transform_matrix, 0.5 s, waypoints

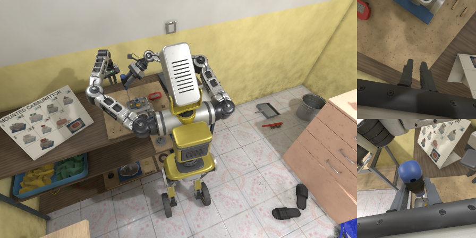R 382 264 350, -22 80 -55, 97 26 -1, 32. L 536 351 245, 0 0 -100, -42 91 0, 16. Base. Camera -554 189 1057, 63 -16 -76, -27 -96 -1
right matrix: -0.132 0.966 -0.223 0.382 0.535 0.259 0.804 0.264 0.834 -0.013 -0.551 0.350; gripper: 0.032
left matrix: -0.908 -0.419 -0.003 0.536 -0.419 0.908 0.003 0.351 0.002 0.004 -1.000 0.245; gripper: 0.016
base: 0.000 0.000 0.000

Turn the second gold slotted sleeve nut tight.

right matrix: -0.132 0.968 -0.214 0.383 0.542 0.251 0.802 0.262 0.830 -0.010 -0.558 0.329; gripper: 0.023
left matrix: -0.908 -0.419 -0.004 0.536 -0.419 0.908 0.003 0.351 0.002 0.005 -1.000 0.246
